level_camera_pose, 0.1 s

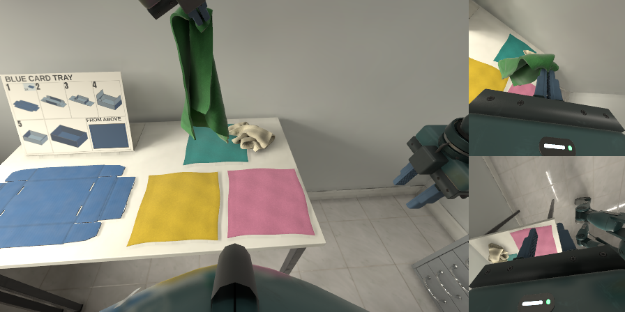R 332 319 227, 1 100 10, 0 10 -100, 40. L -58 69 409, 16 63 76, 87 -45 20, 3. Base. Head 0 45. Camera 1349, 0 70 71, 100 0 0
R583580307501600510500510400040 L486517352516563576587455520003 B500500500 E500500

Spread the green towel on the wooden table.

L485514352516561578592463510000
